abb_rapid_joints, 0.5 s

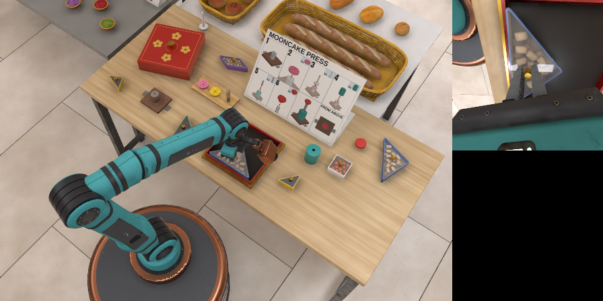R joints 37 -18 127 0 71 60, 374 -235 59, 0 0 -100, 99 -12 0, 14. Base. Camera -411 -443 1536, 47 14 -87, 25 -97 -2
MoveAbsJ [36.9,-18.2,127.2,-0.1,71.1,60.2], vmax, fine, tool0;
g_MoveTo 13.8;
Set_base [0.0,0.0,0.0];

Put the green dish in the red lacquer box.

MoveAbsJ [36.9,-18.3,126.5,-0.1,72.0,60.1], vmax, fine, tool0;
g_MoveTo 33.8;
Set_base [-0.1,-0.1,0.0];
